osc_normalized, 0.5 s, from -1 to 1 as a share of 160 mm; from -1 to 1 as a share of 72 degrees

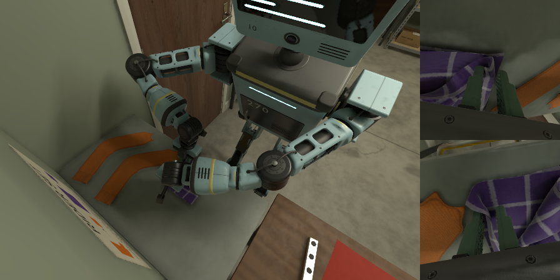R 381 -218 829, 16 -8 -98, -7 99 -9, 18. L 494 -209 832, -12 -37 -92, 6 -93 37, 18. Base. Camera 694 129 1617, -48 -34 -81, -59 81 2

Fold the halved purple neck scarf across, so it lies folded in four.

[0.002, -0.082, 0.003, -0.055, -0.002, 0.001, 0.35, 0.003, -0.085, 0.007, -0.056, -0.003, -0.001, 0.34, 0.000, 0.000, 0.000]
